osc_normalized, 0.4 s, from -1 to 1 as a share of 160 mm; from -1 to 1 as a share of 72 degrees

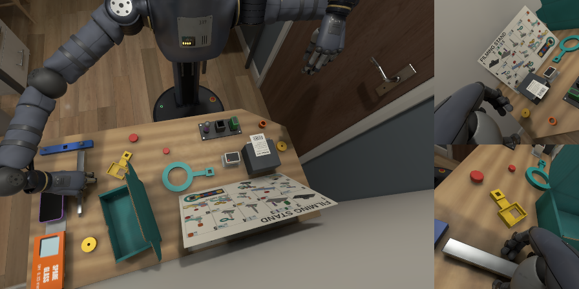R 511 -492 21, -20 -17 -96, 17 96 -20, 42, tips 15 18 124, 24 75 125, 6 75 125, -10 40 66, -21 39 59. L 380 300 333, 0 0 -100, -94 34 0, 37, tips 15 -21 124, 24 -72 126, 6 -73 126, -10 -40 66, -21 -39 59. Base. Camera 750 -140 784, -33 20 -92, 24 96 12

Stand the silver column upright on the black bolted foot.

[0.000, 0.000, 0.000, 0.000, 0.000, 0.000, 0.40, 0.000, 0.037, 0.000, 0.000, -0.036, 0.000, 0.000, -0.047, 0.002, 0.000, 0.000, 0.000, 0.000, 0.000, 0.000, 0.000, 0.000, 0.000, 0.000, 0.000, 0.000, 0.23, 0.000, 0.000, 0.000, 0.000, 0.000, 0.000, 0.000, 0.000, 0.000, 0.000, 0.000, 0.000, 0.000, 0.000, 0.000, 0.000, 0.000, 0.000]
